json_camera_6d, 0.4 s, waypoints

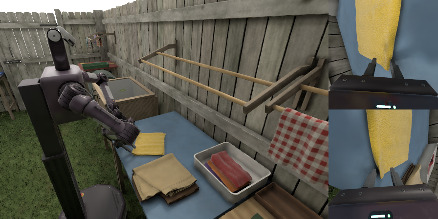R -224 271 1198, 69 65 31, 72 -62 -32, 39. L -217 182 1383, 70 65 30, -71 62 33, 38. Base. Camera 811, -1 -90 -44
{"right": {"position": [-0.224, 0.271, 1.198], "rotation": [0.020, -0.443, 0.896, 0.720, -0.616, -0.321], "gripper": 0.039}, "left": {"position": [-0.217, 0.182, 1.383], "rotation": [-0.028, 0.439, -0.898, -0.715, 0.619, 0.325], "gripper": 0.038}, "base": [0.000, 0.000, 0.000]}

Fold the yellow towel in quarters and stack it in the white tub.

{"right": {"position": [-0.236, 0.241, 1.186], "rotation": [-0.025, -0.447, 0.894, 0.826, -0.514, -0.234], "gripper": 0.044}, "left": {"position": [-0.240, 0.155, 1.367], "rotation": [0.024, 0.441, -0.897, -0.821, 0.521, 0.235], "gripper": 0.044}, "base": [0.000, 0.000, 0.000]}
